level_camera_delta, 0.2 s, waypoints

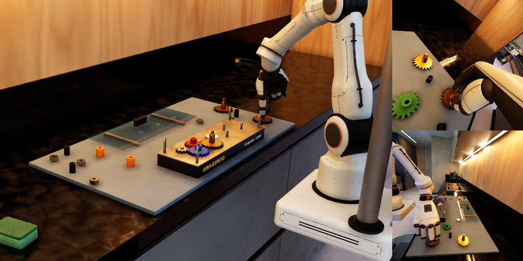R 290 676 2021, 1 100 1, 23 -1 97, 24, tips 21 44 177, 34 89 178, 9 89 178, -14 57 94, -30 56 85. Base. Camera 736, 2 36 93, 100 -5 0

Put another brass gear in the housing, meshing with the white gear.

R500507499500500500501t500500500i500500500m500500500r500500500l500500500 B500500500
